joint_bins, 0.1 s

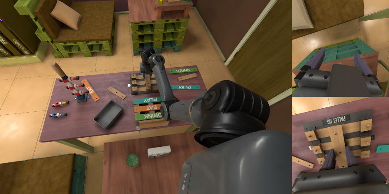R joints 17 13 57 82 -33 -104 -142, 367 -622 87, 1 -1 -100, -90 -45 0, 33. L joints 32 0 0 68 3 -100 -2, 608 250 111, 0 0 -100, 0 -100 0, 94. Torso joints 473. Base. Head -71 60. Camera 182 -63 829, 16 -47 -87, -94 -33 0

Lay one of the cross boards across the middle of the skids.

126 129 127 125 128 132 129 39 128 128 128 128 128 128 128 255 128 128 128 128 128 128
